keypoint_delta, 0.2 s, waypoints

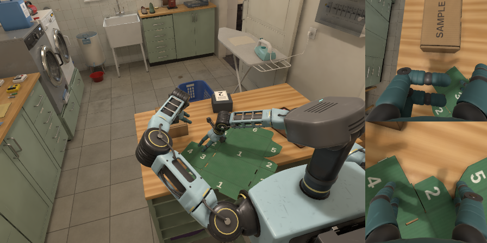R 88 844 882, -21 92 34, 86 1 51, 112, tips 19 -66 131, 19 66 131, -19 67 130, -19 -66 131. L -113 683 871, -28 87 41, 94 15 31, 54, tips 19 92 115, 19 21 85, -19 21 85, -19 93 115. Base. Camera 1756, -5 62 79, 100 8 0

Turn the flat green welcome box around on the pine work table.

R497507498500500497496499503t500500500i500499500m500487504r500503501 L499501501496499498504501501t500499499i500500500m500500500r500500500 B500500500
